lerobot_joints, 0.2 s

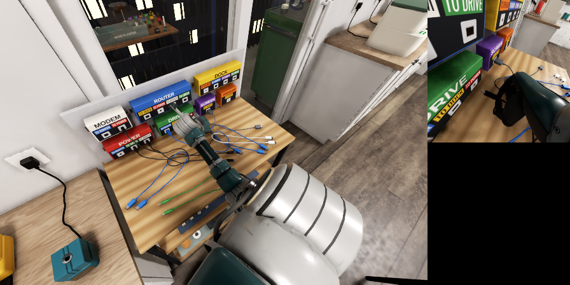R joints 11 17 12 93 -21 -84 92, 520 -458 46, 39 -6 -92, -15 -99 0, 0, tips 17 38 107, 19 53 108, 6 46 62, -10 43 56, -22 42 51. Torso joints 757. Base. Head -52 52. Camera 100 -64 672, 38 -48 -79, -78 -62 0
{"j1.pos": 11.0, "j2.pos": 17.4, "j3.pos": 12.4, "j4.pos": 92.9, "j5.pos": -21.5, "j6.pos": -83.6, "j7.pos": 91.6, "grip.pos": 0, "thumb_x.pos": 16.7, "thumb_y.pos": 37.6, "thumb_z.pos": 106.7, "index_x.pos": 18.9, "index_y.pos": 52.7, "index_z.pos": 108.2, "middle_x.pos": 6.3, "middle_y.pos": 45.6, "middle_z.pos": 61.9, "ring_x.pos": -10.4, "ring_y.pos": 43.3, "ring_z.pos": 56.0, "little_x.pos": -22.0, "little_y.pos": 41.6, "little_z.pos": 50.7, "t1.pos": 757.4, "forward.pos": 0.0, "left.pos": 0.0, "turn_left.pos": 0.0, "pan.pos": -51.6, "tilt.pos": 51.6}

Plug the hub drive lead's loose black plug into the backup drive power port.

{"j1.pos": 11.9, "j2.pos": 17.6, "j3.pos": 12.2, "j4.pos": 91.7, "j5.pos": -21.5, "j6.pos": -83.2, "j7.pos": 91.6, "grip.pos": 0, "thumb_x.pos": 18.0, "thumb_y.pos": 45.9, "thumb_z.pos": 102.4, "index_x.pos": 20.2, "index_y.pos": 45.6, "index_z.pos": 103.8, "middle_x.pos": 6.3, "middle_y.pos": 45.6, "middle_z.pos": 61.9, "ring_x.pos": -10.7, "ring_y.pos": 42.8, "ring_z.pos": 55.6, "little_x.pos": -21.5, "little_y.pos": 41.3, "little_z.pos": 51.0, "t1.pos": 757.3, "forward.pos": 0.1, "left.pos": 0.0, "turn_left.pos": 0.0, "pan.pos": -51.6, "tilt.pos": 51.6}
